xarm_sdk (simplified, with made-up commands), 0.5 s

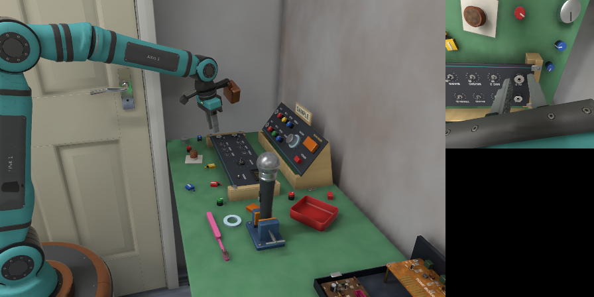R 612 437 87, 14 9 -99, -52 85 0, 27. Camera 730 -729 571, -7 90 -44, 100 7 -1
arm.set_servo_cartesian([612.3, 436.8, 87.4, 179.9, 9.8, -148.4])
arm.set_gripper_position(212)

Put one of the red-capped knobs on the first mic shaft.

arm.set_servo_cartesian([553.0, 416.1, 85.0, 180.0, 31.5, -136.4])
